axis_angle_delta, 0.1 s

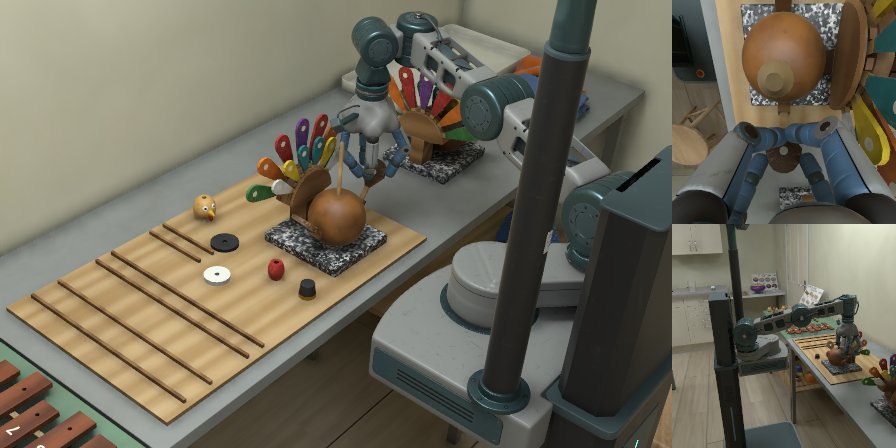R 445 -170 143, -1 -3 -100, 71 -70 1, 29, tips 0 -7 157, 14 0 156, 0 41 157, -42 0 157. Base. Camera -515 1151 1114, 51 -66 -56, -76 -64 6

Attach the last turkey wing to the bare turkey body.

position: 0.0 0.3 -0.4; gripper: 1.4; thumb: 0.0 0.1 -0.1; index: -0.2 0.0 -0.2; middle: 0.0 -0.4 -0.1; ring: 0.4 0.0 -0.1
